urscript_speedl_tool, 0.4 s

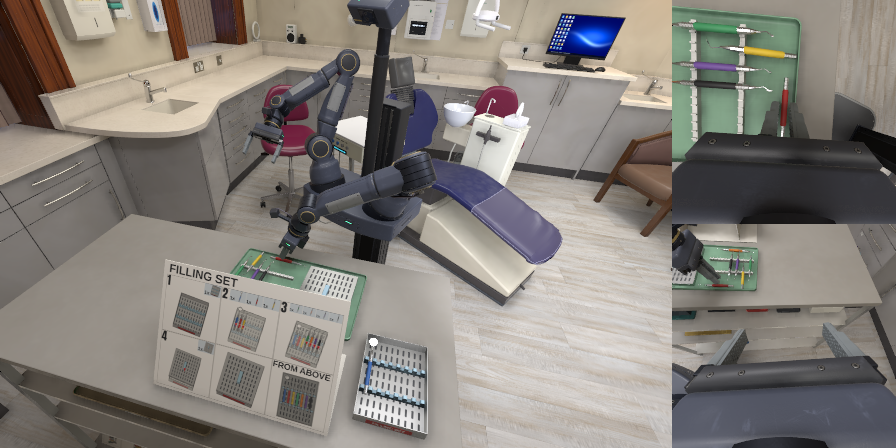R -272 525 1127, -29 64 -71, -95 -15 26, 110. L -140 714 780, -40 91 12, 29 0 96, 14. Base. Camera 758, 3 60 80, 100 -5 0

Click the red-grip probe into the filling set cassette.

speedl(in_tool([0.000, 0.000, 0.000, 0.00, 0.00, 0.00]), a=5) # right
rq_move(0) # right
speedl(in_tool([-0.015, -0.002, 0.027, 0.00, 0.00, 0.00]), a=5) # left
rq_move(223) # left
set_base([0.000, 0.000, 0.000])
